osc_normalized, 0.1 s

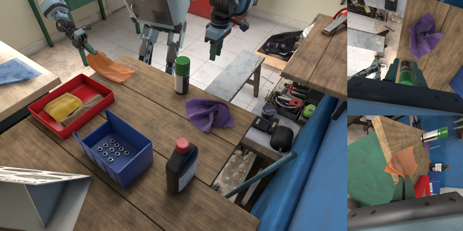R 461 -137 60, 24 87 -44, 12 43 90, 3. L 509 500 234, 1 0 -100, 97 -26 1, 31. Base. Camera 1273 636 750, -61 -25 -75, -37 93 -1

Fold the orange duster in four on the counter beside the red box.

[-0.006, -0.020, 0.032, -0.050, 0.016, 0.005, 0.99, 0.000, 0.000, 0.000, 0.000, 0.000, 0.000, 0.44, 0.000, 0.000, 0.000]
